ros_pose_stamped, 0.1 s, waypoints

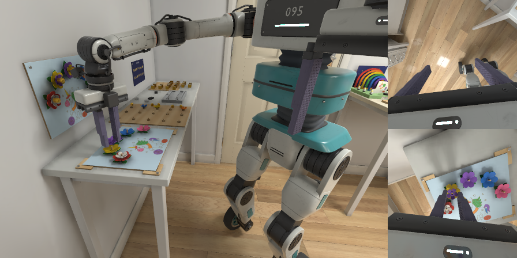R 627 -211 54, 2 -4 -100, -91 -42 0, 30. L 386 275 217, 0 0 -100, 0 -100 0, 128. Base. Camera 686 353 352, -49 -75 -45, -84 54 2
right_pose: {position: {x: 0.6265, y: -0.2112, z: 0.0537}, orientation: {x: 0.842, y: -0.539, z: 0.020, w: 0.014}}
right_gripper: {position: 0.0304}
left_pose: {position: {x: 0.3855, y: 0.2750, z: 0.2169}, orientation: {x: -1.000, y: -0.001, z: 0.000, w: 0.000}}
left_gripper: {position: 0.1280}
base: {forward: 0.0000, left: 0.0000, turn_left: 0.000}

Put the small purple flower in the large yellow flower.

right_pose: {position: {x: 0.6266, y: -0.2115, z: 0.0537}, orientation: {x: 0.842, y: -0.538, z: 0.021, w: 0.012}}
right_gripper: {position: 0.0290}
left_pose: {position: {x: 0.3861, y: 0.2747, z: 0.2172}, orientation: {x: -1.000, y: -0.001, z: 0.000, w: 0.000}}
